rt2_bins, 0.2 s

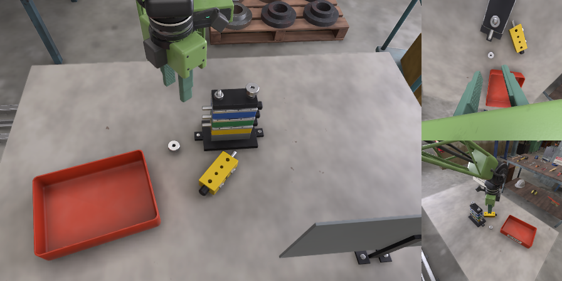R 822 -78 208, 0 0 -100, 87 49 0, 40. Base. Camera 1205 -108 638, -52 13 -85, 21 98 3

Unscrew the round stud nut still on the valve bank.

0 127 145 133 128 128 75 157 128 128 128
